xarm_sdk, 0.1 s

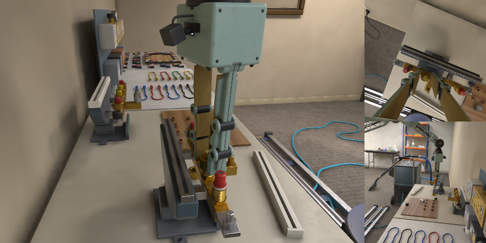R 1006 274 150, 0 0 -100, 24 -97 0, 39. Base. Camera 1117 659 379, -15 -91 -39, -99 16 1
arm.set_servo_cartesian([1005.7, 274.1, 149.9, 179.9, 0.1, 14.1])
arm.set_gripper_position(188)
base.move(0.0, 0.0, 0.0)

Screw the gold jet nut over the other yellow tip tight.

arm.set_servo_cartesian([1005.5, 274.0, 149.8, 179.9, 0.1, 35.1])
base.move(0.0, -0.2, 0.0)
